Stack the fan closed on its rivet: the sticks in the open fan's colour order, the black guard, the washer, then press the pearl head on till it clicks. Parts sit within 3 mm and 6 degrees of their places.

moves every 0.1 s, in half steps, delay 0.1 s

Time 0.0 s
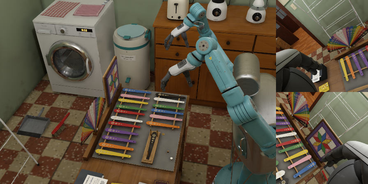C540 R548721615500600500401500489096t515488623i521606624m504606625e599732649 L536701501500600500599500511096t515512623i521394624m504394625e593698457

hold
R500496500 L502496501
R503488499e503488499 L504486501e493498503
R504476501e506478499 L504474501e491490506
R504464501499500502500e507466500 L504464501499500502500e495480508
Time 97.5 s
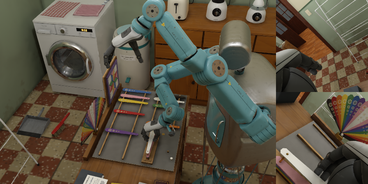C540 R507789505497600504402496521018t515531624i524564625m506564625e524738570 L484649473500600500599500512096t515512623i521394624m504394625e557651457

R501514498497502501500
R502520501
R501524503497500501500
R500524500496500502500
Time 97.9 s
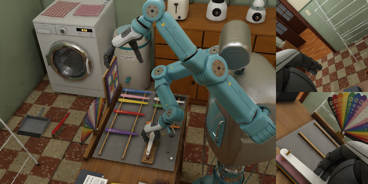C540 R507792505497600503403496522018t515531624i524564625m506564625e525739570 L484649473500600500599500512096t515512623i521394624m504394625e557651457

R500522500494500501500
R500518500
R500514500t500503500i500498500
R500508500t500501500i500499500m500499500
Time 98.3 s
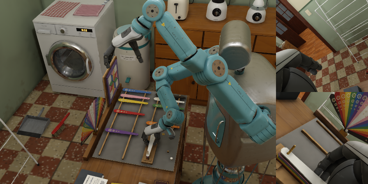C540 R507796505496600500403496522018t515531624i524564625m506564625e526741572 L484649473500600500599500512096t515512623i521394624m504394625e557651457

Rt500499500i500501500m500501500
Ri500502500m500502500
Rt500498500i500503500m500502500
Rt500497500i500503500m500503500
Rt500497500i500502500m500502500
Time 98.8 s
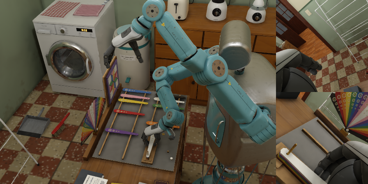C540 R507797505496600500403496522023t515529625i524566625m506566625e526742571 L484649473500600500599500512096t515512623i521394624m504394625e557651457

Rt500497500
R500496500
R500480500e493486500
R499460502e489476502
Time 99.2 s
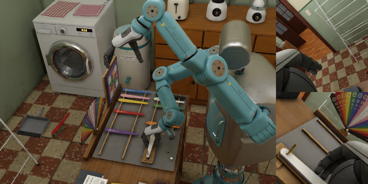C540 R507796505496600500403496522027t515526625i524568625m506568625e526742571 L484649473500600500599500512096t515512623i521394624m504394625e557651457

R496436509500496500500e486466515 Le502500501
R494424524500488500500
R482448560500476500500
R472482597500464500500
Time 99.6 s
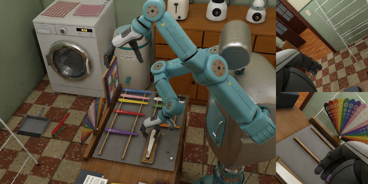C540 R506783508496600500401496516028t515525625i524568625m506568625e524735575 L484649473500600500599500512096t515512623i521394624m504394625e557651457

R472504618501454498500e558448663
R479512623501446498500e583444662 Le500500500
R491516623498442499500e607444650
R504520622498438499500e622444631
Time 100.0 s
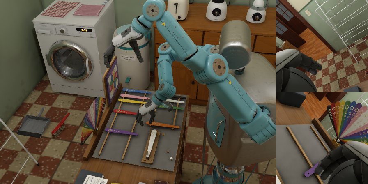C540 R501784533497600499402497481028t515525625i524568625m506568625e535725606 L484649473500600500599500512096t515512623i521394624m504394625e557651458

R517518619498436499500
R531516614498436499500
R534512594500446500500
R537510572500456500500
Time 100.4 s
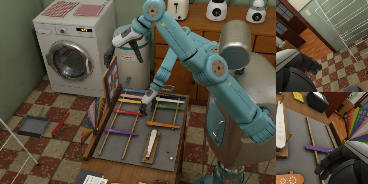C540 R506787557498600497420497440028t515525625i524568625m506568625e560714628 L484649473500600500599500512096t515512623i521394624m504394625e557651457

R539510561500460500500
R543508559500460500500
R551510560500460500500
R560510558500458500500
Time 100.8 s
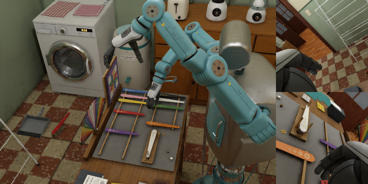C540 R514789570499600497440497420028t515525625i524568625m506568625e575710633 L484649473500600500599500512096t515512623i521394624m504394625e557651457

R567510566500456500500
R579510573498454499500e565494507
R581516573498458499500
R571520563498466499500
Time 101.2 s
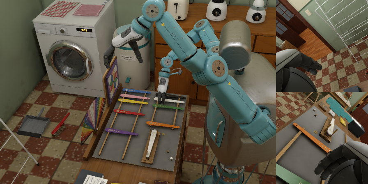C540 R530792585500600496467496406028t515525625i524568625m506568625e588707635 L484649473500600500599500512096t515512623i521394624m504394625e557651457

R550526547501478498500
R527530528
R511524512
R504512505
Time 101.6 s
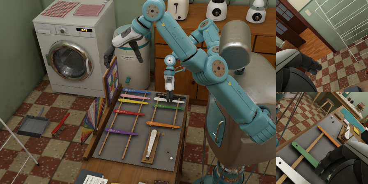C540 R539797593501600496479496402028t515525625i524568625m506568625e594707635 L484649473500600500599500512096t515512623i521394624m504394625e557651457

R502504501
hold
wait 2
R499506502
R498512506
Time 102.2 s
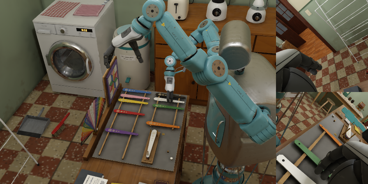C540 R539798593501600496479497402028t515525625i524568625m506568625e594707635 L484649473500600500599500512096t515512623i521394624m504394625e557651457

R497516508
R497516505
R499514502
R500510500t500504500i500497500m500497500
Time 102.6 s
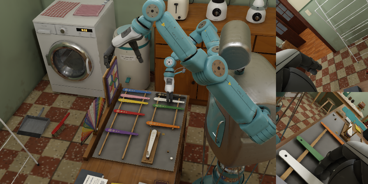C540 R539801595501600496479497402028t515525625i524568625m506568625e591708635 L484649473500600500599500512096t515512623i521394624m504394625e557651457

Rt500506500i500495500m500495500
Rt500506500i500495500
Rt500504499i500498500m500498500
R499502497498500499500t501507498i500498499m500498499
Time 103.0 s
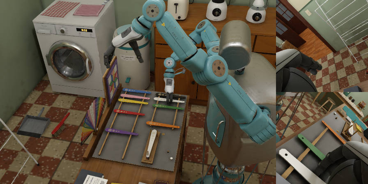C540 R539802595501600497479497402022t515527625i524563625m506564625e591708635 L484649473500600500599500512096t515512623i521394624m504394625e557651457

Rt501507498i500498499m500498499
R501498498
R499482497
R495462489t500505499
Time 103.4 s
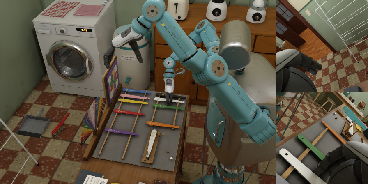C540 R539802594501600496479497402018t515530624i524563625m506563625e590708635 L484649473500600500599500512096t515512623i521394624m504394625e557651457

R481450466
R465446441
R451458415
R443474398500502500500
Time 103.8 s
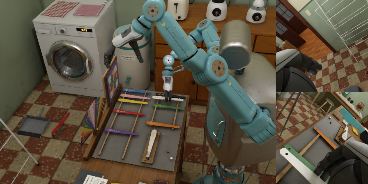C540 R535793588501600496479496402018t515530624i524563625m506563625e591707635 L484649473500600500599500512096t515512623i521394624m504394625e557651457

R441482389500514500500
R444484392502530501500
R457486409502540501500
R469488427501544503500
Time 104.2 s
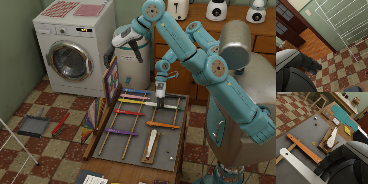C540 R523788566501600497470498405018t515530624i524563625m506563625e575709633 L484649473500600500599500512096t515512623i521394624m504394625e557651457

R474490437501544503500
R477490440499546502500
R478492442499548502500
R478492442501550503500e439520469
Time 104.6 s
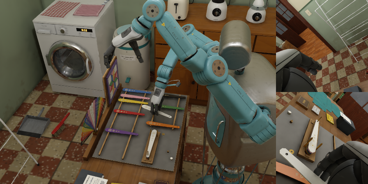C540 R517786552500600498442498419018t515530624i524563625m506563625e565712630 L484649473500600500599500512096t515512623i521394624m504394625e557651457

R476490434502556501500
R475486426501564503500
R479486419501570503500
R482486414502572504500
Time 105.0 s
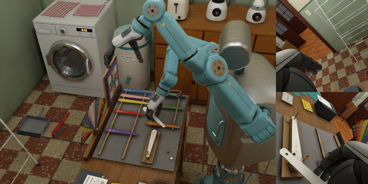C540 R512784538498600500415498447018t515530624i524563625m506563625e549718621 L484649473500600500599500512096t515512623i521394624m504394625e557651457

R484488411502572504500e395550354
R485486406503570502500
R487486403503562502500
R489490407502552501500e457522347
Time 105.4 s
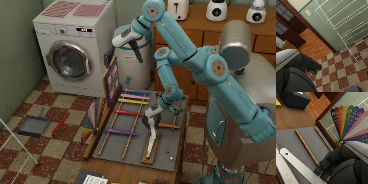C540 R508781519497600502400497496018t515530624i524563625m506563625e528729593 L484649473500600500599500512096t515512623i521394624m504394625e557651457

R495504435502534501500e474498394
R497518465502516501500e485488442 Le498500499
R499520487e493492478
hold
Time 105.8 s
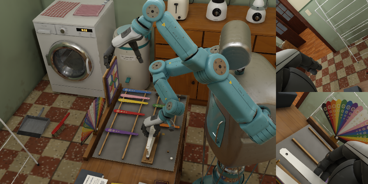C540 R507781505497600504403496522018t515530624i524563625m506563625e521731570 L484649473500600500599500512096t515512623i521394624m504394625e557650458

R500504500500500500500
hold
hold
hold
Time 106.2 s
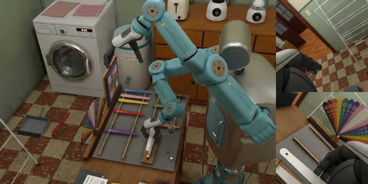C540 R507783505497600504403496523018t515530624i524563625m506563625e521730569 L484649473500600500599500512096t515512623i521394624m504394625e557651457

R500510500
R502520501
R502522501
R499516502
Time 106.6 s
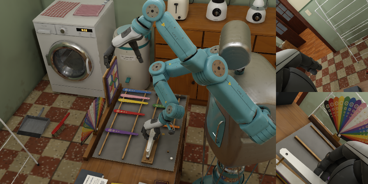C540 R507786505497600504403496523018t515530624i524563625m506563625e521731569 L484649473500600500599500512096t515512623i521394624m504394625e557651457

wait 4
R502500501
hold
Rt500504499i499497499m500497499
hold
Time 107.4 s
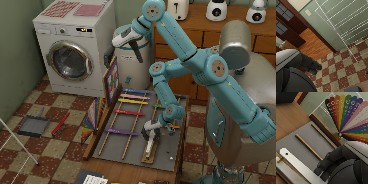C540 R507787505497600504403496523018t515530624i524563625m506563625e521732569 L484649473500600500599500512096t515512623i521394624m504394625e557651457

hold
hold
R498500499
hold
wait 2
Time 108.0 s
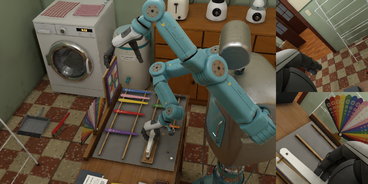C540 R507787505497600504403496523018t515529624i523562625m506563625e521732569 L484649473500600500599500512096t515512623i521394624m504394625e557651457

R501502498
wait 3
R500502500
R500506500500502500500
R500508500
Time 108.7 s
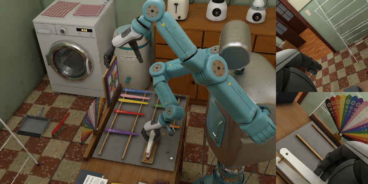C540 R507787505497600504403496523018t515529624i523562625m506563625e521733569 L484649473500600500599500512096t515512623i521394624m504394625e557651457

R500508500
hold
hold
hold
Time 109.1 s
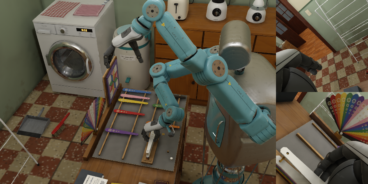C540 R507789505497600504403496524018t515529624i523562625m506563625e522734569 L484649473500600500599500512096t515512623i521394624m504394625e557651457

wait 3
R499506502i500498500
R499512502500498500500
R499518502498498499500
R499520502497498501500
